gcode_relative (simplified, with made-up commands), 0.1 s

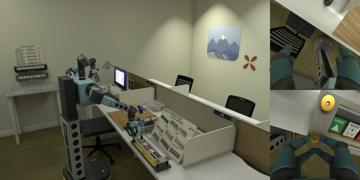R 221 -556 837, 0 -1 -100, 14 -99 1, 17, tips 18 -17 130, 19 16 131, -19 5 126, -19 -5 126. L 310 322 1126, 0 1 -100, 34 -94 -1, 112, tips 19 66 131, 19 -66 131, -19 -66 131, -19 66 131. Base. Camera -634 -1800 1672, 56 78 -28, 81 -59 -2

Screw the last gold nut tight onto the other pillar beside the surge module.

T1 G91 G1 X0.0 Y0.0 Z0.0 A0.0 B0.0 C0.0 S2.3
T2 G91 G1 X0.2 Y-0.4 Z0.0
